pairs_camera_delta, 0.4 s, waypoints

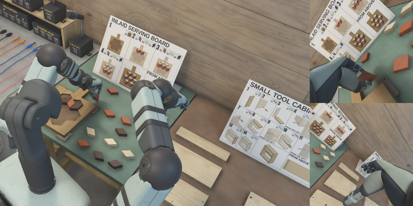R 52 31 1086, -10 67 73, 67 -49 55, 81, tips 13 -10 103, 18 89 104, 3 90 105, -11 90 102. L -265 -38 1470, -10 67 74, -48 61 -62, 15, tips 13 -20 104, 13 -58 105, 6 -37 55, -9 -35 49. Base. Camera 1145, 10 -67 -73

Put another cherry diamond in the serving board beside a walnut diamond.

R: position x=+0 y=+0 z=+0 rotation rx=+0.1 ry=+0.0 rz=+0.0 | L: position x=-80 y=-6 z=-6 rotation rx=-1.7 ry=+10.8 rz=+11.6 grip=-15 thumb thumb_x=+1 thumb_y=-14 thumb_z=-3 index index_x=+1 index_y=+12 index_z=-4 middle middle_x=+0 middle_y=+0 middle_z=-1 ring ring_x=+0 ring_y=-1 ring_z=-2
